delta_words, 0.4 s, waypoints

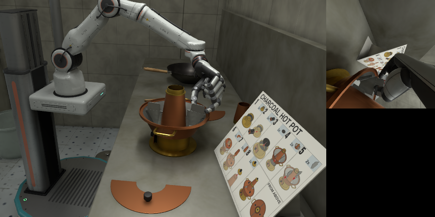R 165 413 943, -41 59 -69, 88 6 -47, 16, tips 22 40 175, 22 92 177, 9 63 91, -15 60 81, -31 59 74. Base. Camera 593, 2 41 91, 100 -4 0

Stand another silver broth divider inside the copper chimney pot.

R down 5 away 1 tipnear 1 open 6t499495501i499505501m500499508r500498507l501498506 B500500500
